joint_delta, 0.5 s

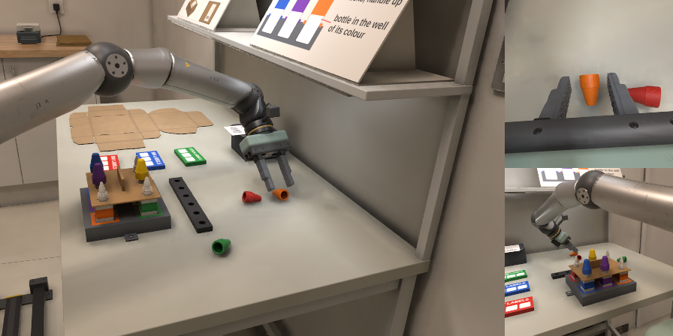R joints -30 69 -19 45 -25 78 108, 724 125 39, 12 -67 -73, -98 -18 0, 44. Torso joints 467. Base. Camera 292 -695 465, 37 84 -39, 92 -38 5

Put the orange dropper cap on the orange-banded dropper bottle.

R503516499501501485508493
